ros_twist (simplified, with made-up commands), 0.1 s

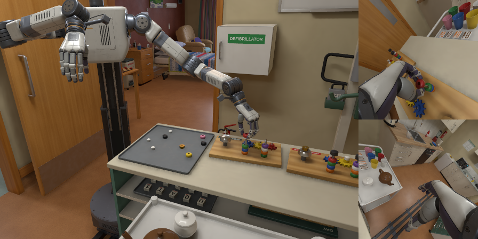R 625 21 447, 0 0 -100, 100 0 0, 96, tips 15 -12 123, 21 106 124, 4 106 125, -13 107 122, -28 104 102. L 525 658 124, 0 0 -100, -83 -56 0, 22, tips 15 -28 124, 24 -65 125, 6 -65 125, -10 -43 56, -22 -42 51. Base. Camera 1531 250 640, -92 10 -39, 11 99 -2

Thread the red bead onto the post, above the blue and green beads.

right_twist: {linear: {x: 0.000, y: 0.000, z: 0.000}, angular: {x: 0.00, y: 0.00, z: 0.00}}
right_gripper: {position: 0.096}
right_thumb: {thumb_x: 0.000, thumb_y: 0.000, thumb_z: 0.000}
right_index: {index_x: 0.000, index_y: 0.000, index_z: 0.000}
right_middle: {middle_x: 0.000, middle_y: 0.000, middle_z: 0.000}
right_ring: {ring_x: 0.000, ring_y: 0.000, ring_z: 0.000}
right_little: {little_x: 0.000, little_y: 0.000, little_z: 0.000}
left_twist: {linear: {x: 0.002, y: 0.002, z: -0.014}, angular: {x: 0.00, y: 0.00, z: 0.00}}
left_gripper: {position: 0.007}
left_thumb: {thumb_x: 0.000, thumb_y: 0.000, thumb_z: 0.000}
left_index: {index_x: 0.000, index_y: 0.000, index_z: 0.000}
left_middle: {middle_x: 0.000, middle_y: 0.000, middle_z: 0.000}
left_ring: {ring_x: 0.000, ring_y: 0.000, ring_z: 0.000}
left_little: {little_x: 0.000, little_y: 0.000, little_z: 0.000}
cmd_vel: {linear: {x: 0.000, y: 0.000}, angular: {z: 0.00}}
